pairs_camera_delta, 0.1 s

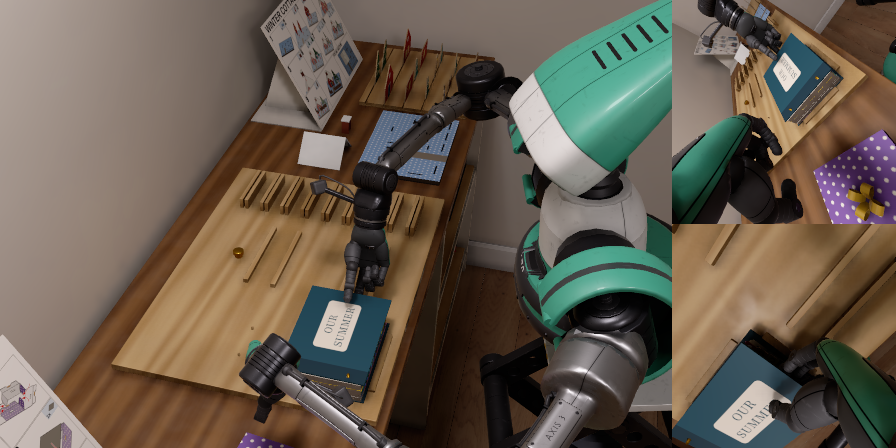R 24 133 1566, -23 91 -35, 12 38 92, 16, tips 15 32 125, 23 64 125, 6 62 126, -10 41 63, -21 39 57. L -101 263 1293, -30 72 63, -26 58 -78, 18, tips 17 -23 107, 17 -70 108, 6 -44 74, -10 -40 66, -21 -39 59. Base. Camera 1923, 0 -80 -60

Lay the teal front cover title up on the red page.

R: position x=+1 y=+0 z=+3 rotation rx=+8.5 ry=+1.7 rz=-1.9 grip=-1 thumb thumb_x=+0 thumb_y=+0 thumb_z=+0 index index_x=+0 index_y=-2 index_z=+0 middle middle_x=+0 middle_y=-1 middle_z=+0 ring ring_x=+0 ring_y=+0 ring_z=+2 little little_x=+0 little_y=+0 little_z=+2 | L: grip=-1 thumb thumb_x=+0 thumb_y=+0 thumb_z=+0 index index_x=+1 index_y=+0 index_z=+0 middle middle_x=+0 middle_y=+0 middle_z=+0 ring ring_x=+0 ring_y=+0 ring_z=-1 little little_x=+0 little_y=+0 little_z=-1 | base forward=+0 left=+0 turn_left=+0.0
